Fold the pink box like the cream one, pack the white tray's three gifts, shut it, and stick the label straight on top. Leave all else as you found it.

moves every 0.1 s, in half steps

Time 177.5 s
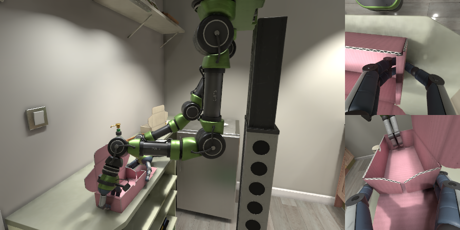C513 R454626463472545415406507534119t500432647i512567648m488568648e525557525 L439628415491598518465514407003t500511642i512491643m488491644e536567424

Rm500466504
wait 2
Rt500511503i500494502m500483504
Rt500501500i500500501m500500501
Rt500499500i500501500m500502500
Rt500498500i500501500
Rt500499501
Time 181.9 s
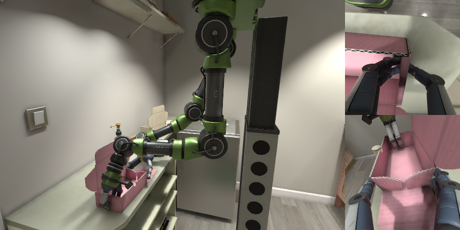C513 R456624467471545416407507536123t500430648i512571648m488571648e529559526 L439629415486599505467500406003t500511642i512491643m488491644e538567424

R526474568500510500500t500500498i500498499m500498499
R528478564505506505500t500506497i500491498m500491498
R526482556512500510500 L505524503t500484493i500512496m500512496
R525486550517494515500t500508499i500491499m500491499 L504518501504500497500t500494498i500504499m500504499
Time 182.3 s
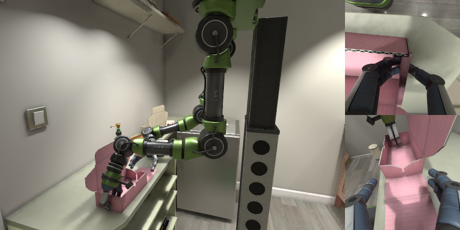C513 R461621478467547418408503539108t500436646i512562647m488562647e541563530 L439629415486599505467500406003t500511642i512491643m488491644e538567424

R525486550522490519500t500511500i500490500m500489500 L504510501505500495500t500501500i500499500m500499500
R525488552525484528500t500511500i500489500m500488500 L504502499507500495500t500502500i500498500m500498500
R527490552531478535500t500511500i500489500m500488500 L502492500508502497500t500499500i500499500m500499500
R529490548532472541500t500511500i500489500m500488500 L502484498511502496500t500499500
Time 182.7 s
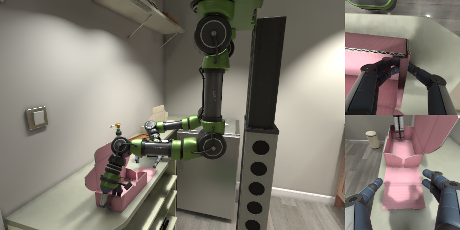C513 R464619486466553422406485531085t500448646i512551647m488550647e550565530 L439629415489599509467504406008t500514642i512489643m488489644e538567424

R528492542532470541500t500511500i500489500m500488500 L506482497513502496500
R520492535530468541500t500511500i500488500m500488500 L506484497517502495500t500499499
R513494528530466541500t500511500i500488500m500488500 L504486499517502495500t500502501i500497502m500498501
R508494521528464542500t500512500i500488500m500488500 L502490500513502496500t500492497i500505499m500506498
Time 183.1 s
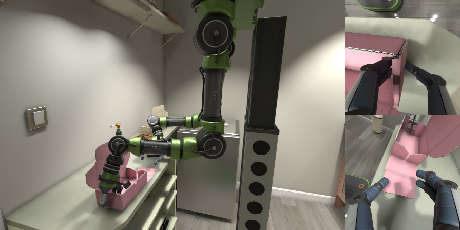C513 R468618493467559427410456505055t500463646i512535647m488534647e556566530 L440626415492598519465515407010t500514643i512487645m488488645e537567424

R503494516526462542500t500512500i500488500m500488500 Lt500483493i500512496m500513495
R498492514524462543500t500513500i500487500m500488500 L502498500t500480490i500516493m500516493
R497492515524462543500t500513500i500487500m500488500 Lt500482491i500515493m500517493
R495490515524462543500t500504500i500498500m500499500 Li500516493
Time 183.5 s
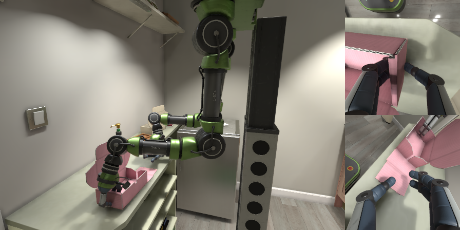C513 R467617496468562428426436478025t500478646i512521647m488521647e558566530 L440626415493598521465517408004t500510642i512489644m488490644e536567424

R493490516523460541500t500509497i500493498m500493498
R491490518525460540500t500505500i500495500m500496500 Lt500482491
R494492521529462540500i500495500
R497496527531464539500t500500501i500499500m500499500
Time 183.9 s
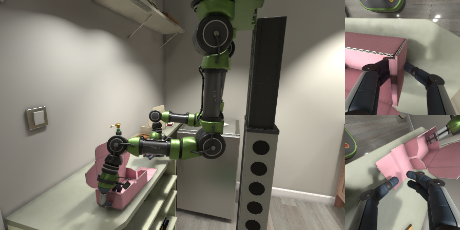C513 R466615499470565431451427453016t500483646i512516647m488517647e560567530 L440626415493598521465517408004t500510642i512490644m488490645e536567424

R500498533533464539500t500510496i500492497m500492497
R506506533532468533500t500501500i500499500m500498500
R510512533529474527500
R515522530526480522500
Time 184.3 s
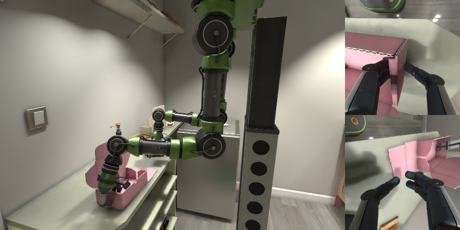C513 R466617505469572437475430433012t500485645i512514646m488515646e565567529 L440626415493598521465517408004t500510642i512490644m488490645e536567424

R515524526521484517500
R511518516514488512500
hold
hold
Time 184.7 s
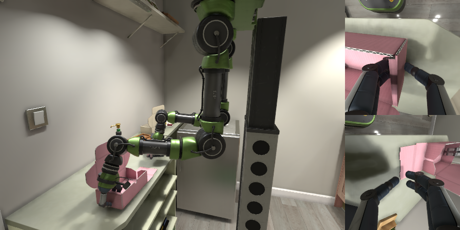C513 R468620507469575441484435426013t500484646i512515646m488515646e569567530 L440626415493598521465517408004t500510642i512490644m488490645e536567424

R502500502
hold
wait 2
R504506499 L501500496511500496500
R504514499500502500500 L499500492521500494500
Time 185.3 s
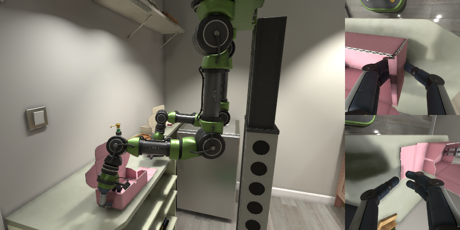C513 R468620507468575441484435426013t500484646i512515646m488515646e569567530 L440626415494597522465519408004t500510642i512489644m488490645e536567424

R504520499 L496500489531500491500
R502522500 L496500487533500490500t500483492m500518492
R502522500 L496500487534502488500
R501520496498500500500 L498500486532502488500
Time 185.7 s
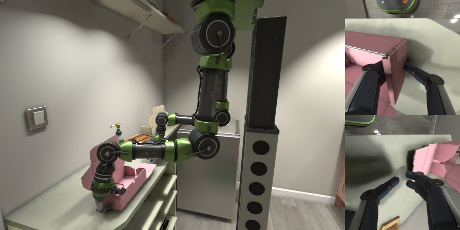C513 R468624507468575442483435426013t500484646i512515646m488515646e569567530 L439627413500591542467540414004t500510642i512489645m488489645e530567423

R497516482489498504500
R490516465477496508500 L499498496511500496500
R486516454470496511500 L502498500
R483514452468496512500 L502498502500500500500t500487494i500513494m500514493
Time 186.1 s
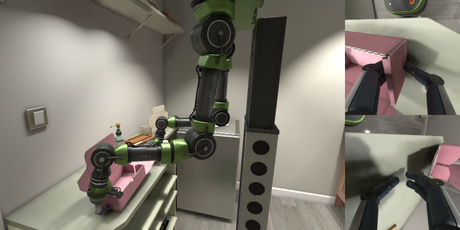C513 R466627501466565432488425435013t500484646i512515646m488515646e569567530 L439627412503587548468547418004t500510642i512489645m488489645e526566422

R490508465475498508500 L505498507489500504500t500496498i500504498m500505498
R495502483 L506498513475502510500t500501500i500499500m500499500
R499498494 L507500517468502512500t500502500i500498500m500498500
R502498498 L509502519466502514500t500503500i500497500m500497500
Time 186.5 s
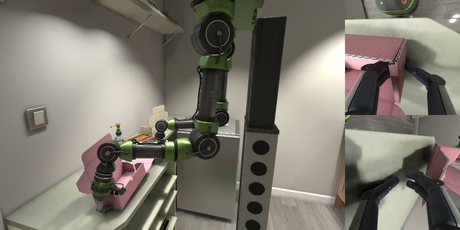C513 R465627498465558427490420441013t500484646i512515646m488515646e568567530 L439627414499593536465534412008t500513642i512487645m488488646e530567423

R502498498 L507506517468500512500m500497500
R501498496 L506512513468498512500i500498500
R499498494504500499500 L504518511470496511500
R499496492506500499500 L504520510470496511500
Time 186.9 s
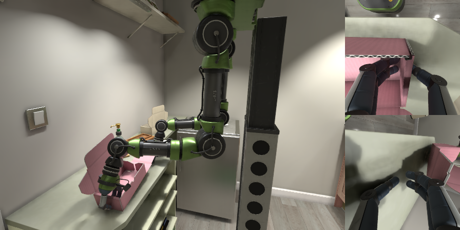C513 R464627497465559427490420440013t500484646i512515646m488515646e568567530 L440629416492598518465514407013t500515642i512485645m488485646e536567424

R498492488508500499500 L506520511470496511500
R497484484508502499500 L506520509471496511500
R495468474511502496500 L505520507481498507500
R492454465515502493500 L504520501490498504500t500499500i500498503
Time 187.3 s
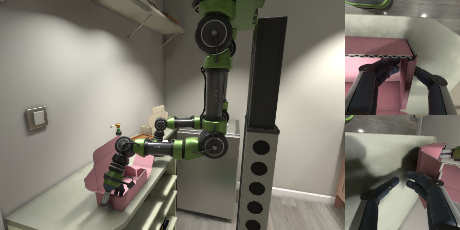C513 R464624494465563431489424436013t500484646i512515646m488515646e567567529 L440630417486599503466498406012t500515642i512487642m488486645e539567424

R490444455517502493500 Lt500498499
R489444447515502495500 Li500496504
R488450441 Lm500498501
R489458435 Li500495505
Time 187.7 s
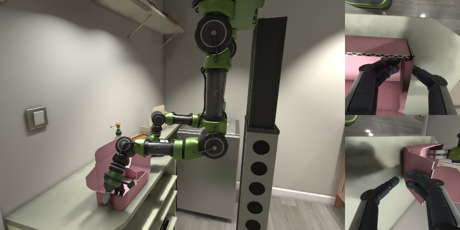C513 R462616487466569436486429431013t500484646i512515646m488514646e563567529 L440630417486599502467498406011t500515642i512487642m488486645e539567424

R488466431502500498500 Lt500498500
R488470429 Li500494506m500498501
R487474427 L502516498t500497500i500493506m500498501
R488478431 Lt500497499m500498501
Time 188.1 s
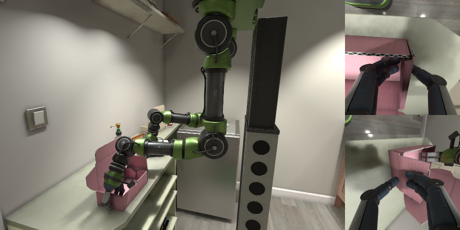C513 R460610474467570437485430430013t500484646i512514646m488515646e557566526 L440630417486599502467498406012t500515643i512487643m488485646e539567424

R491486451 Li500492506
Li500491506
R496498490i500502501
Li500490506m500499500
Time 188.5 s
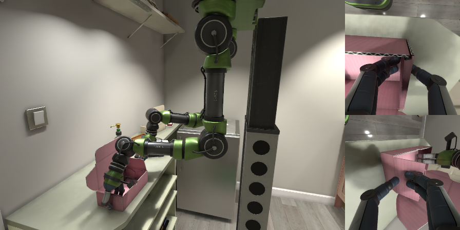C513 R459609470467570437485430430012t500484646i512513646m488515646e554566524 L440630417486599503467498406012t500514643i512487644m488485646e539567424

Ri500504501 Lm500500499
Li500489506
R499502494496498501500t500492500i500513501m500508500 Lt500497498
R496508490490494504500i500515501 Li500488507
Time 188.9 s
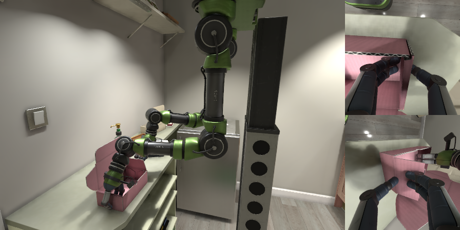C513 R459609469467569436486429431019t500481646i512516646m488518646e554566524 L440630417486599502467498406011t500514642i512487644m488485645e539567424

R496514487490494504500t500493500i500515502
R496518487t500490500i500521501m500511500 Li500487507
R495522483502498500500t500493500i500517501m500507500
R494524479508500499500t500488500i500522500m500512500 Li500486507
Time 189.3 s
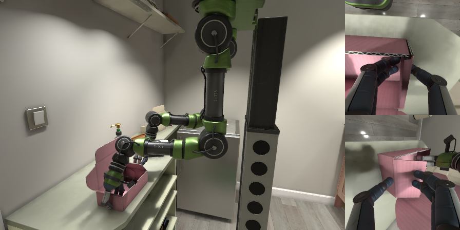C513 R458612467468567433489427432043t500471646i512533646m488528647e554566524 L440630417486599502467498406011t500514642i512487644m488485645e539567424

R491524473517502495500t500494500i500513500m500506500 L504516497508500499500t500507503i500497504m500502501
R491522471527504491500t500495500i500511500m500506500 L503508493519502495500i500500503
R489516473536506488500t500499500i500504500m500502500 L502500489531502491500t500506503i500501502
R492512477542506486500i500497500 L502492487538502487500i500501502m500504501
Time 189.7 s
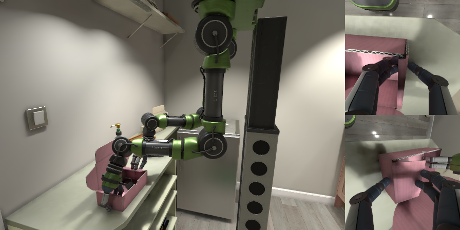C513 R457616463471578445483439422057t500465646i512545646m488534646e548565520 L440630417491599514466510406016t500521645i512489646m488486646e538567424

R495508481544506486500i500492500m500499500 L502484487542502486500t500502501i500503501m500504500
R497508484546506486500t500505499i500497500m500497500 L500476488542504486500i500497500m500505500
R498510490546508486500t500508498i500497500m500494499 L503476491535504490500i500497500m500505500
R499514494546508486500 L501482496m500505500
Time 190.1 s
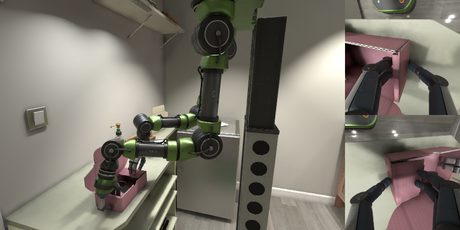C513 R456618461476592469476464410050t500469645i512540646m488532646e538561511 L440627415498593536466533412016t500522646i512487646m488491647e533567424

R499518496544508486500t500506499i500497500 Lm500505500
R500522498544506486500i500497500m500495500 Lt500489496i500508497m500507496
R500524500536504488500t500504500i500497500m500494500 L502500500t500479492i500515494m500513493
R503524504527504491500 L502502500t500474487i500520491m500518489
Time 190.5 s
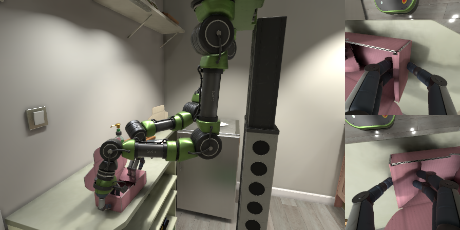C513 R456622461483598493471488405042t500473644i512537646m488528646e529554501 L440626415499593538466535413006t500516644i512493644m488494646e532567424

R505522505517502495500 L502504502t500478489i500515493m500519489
R506522509511502496500 Lt500478490i500516493m500520489
R504518510510502496500 Lt500479490
R504514510510502496500
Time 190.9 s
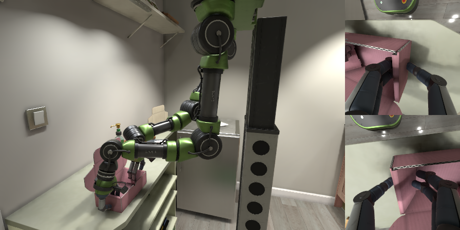C513 R456625462486599500469496405039t500475644i512536646m488527646e526551497 L440627415499593537466535413004t500515643i512494644m488495646e532567424

R503508508508502499500t500503500i500497500m500496500
R503504508508500499500
Rt500503500i500497500m500496500
R503502504t500503500i500497500m500496500
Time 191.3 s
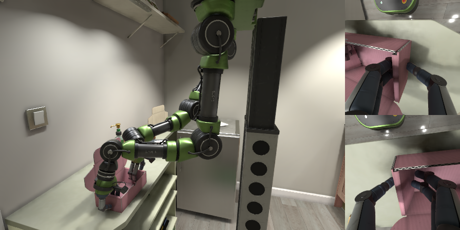C513 R456626463486599504469500405034t500478644i512534646m488525646e524550496 L440627415499593538466535413004t500515643i512494645m488495646e532567424

Ri500497500m500495500
R502500502t500502500i500497500
Rt500502500i500497500m500495500
Rt500502500i500497500
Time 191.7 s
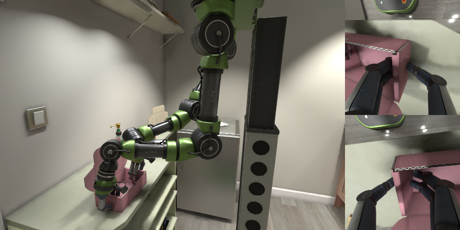C513 R456626463486599504469500405028t500481644i512530646m488523646e524550496 L440627415499593537466535413004t500515643i512494645m488495646e532567424

R503500506504502499500t500503499m500495499 Li500516491
R504500510506502497500i500497499m500494499
R502498510506502497500t500502500
R501498508502500500500
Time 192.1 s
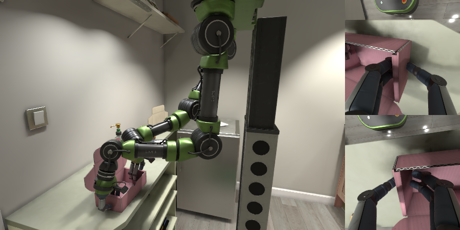C513 R456626464488599507469503405024t500483644i512528646m488523647e523549495 L440627415499593538466535413004t500515643i512494644m488495646e532567424

R503500508492498503500t500501500i500499500m500494499
R506500509483498505500t500501500i500499500m500493499
R505500507483498505500t500502499i500499500
Rt500503500i500498500m500492498
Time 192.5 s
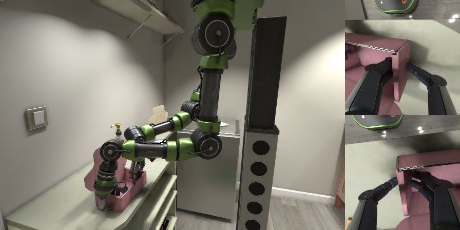C513 R456626464485599499470495405023t500485643i512527646m488523647e527552499 L440627415499593538466535413004t500515643i512494644m488495646e532567424

Rt500503500i500497500m500490498 L500498500
Rt500504499i500496500m500490497
R502498500t500505499i500496500m500488497 L502498500
Rt500506498i500496499
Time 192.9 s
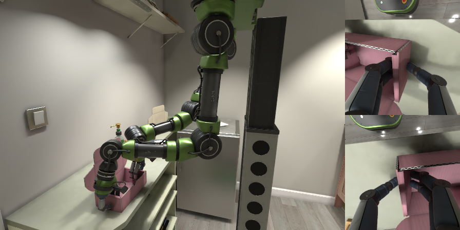C513 R456626464485599498470494405018t500486644i512523646m488521647e527553500 L440627415499593538466535413004t500515643i512494644m488495646e532567424

R502498502t500507498i500496499m500487497 Lt500480491i500517491
Rt500508497i500495499m500487496
Rt500509497m500486496
Rt500510496i500494499m500485495
R503500506487498504500t500511496m500484495
R504500511468496512500t500512495i500493498m500483495
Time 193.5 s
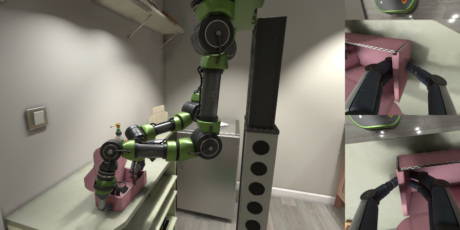C513 R456626464484599495471490405017t500487644i512522646m488521647e528553500 L440627415499593538466535413004t500515643i512494644m488495646e532567424

R505500515456494514500 L502500500502500500500
R507498515458494514500t500512494i500491497m500481493
R506496511471496509500
R503498506485498507500t500510496i500488496m500478492
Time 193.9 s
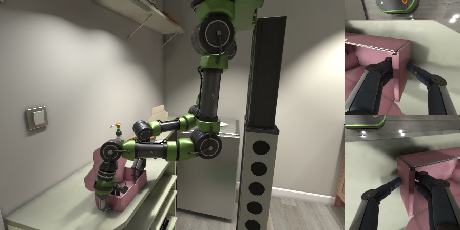C513 R457626466478594473475468409012t500492641i512522646m488521648e537560510 L440627415499592538466536413004t500515643i512494644m488495646e532567424

Ri500487496m500478492
Rt500510496m500478491
R502498502t500512495i500489496m500479491 Li500518490
hold
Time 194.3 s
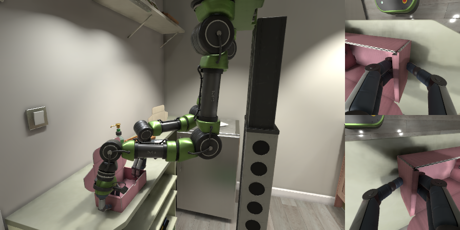C513 R457626466477593472476467409004t500494641i512516644m488514646e538561511 L440627415499592538466536413004t500515643i512494644m488495646e532567424

Rt500513495i500492498m500482493
Rt500513494i500491497m500481492
R502500502494500501500t500514494i500490497m500480492
R502500502487498504500t500515493i500488496m500478491
R502502502481498505500t500515492i500488495m500477490
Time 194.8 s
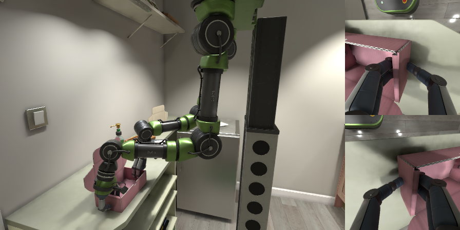C513 R457626466477593471476465409003t500494642i512516645m488515647e539561512 L440627415499592538466536413004t500515643i512494644m488495646e532567424

R502502502479498506500t500516492i500487495m500476489
R502502502477498508500t500517491i500486494
R500502500477498508500
R500500500481498507500
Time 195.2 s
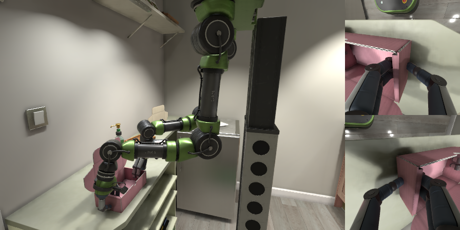C513 R457627466473587458479452415003t500495641i512516645m488515647e543563516 L440627415499592538466536413004t500516643i512494644m488495646e532567424

hold
Rt500516492i500485493m500474487
hold
hold
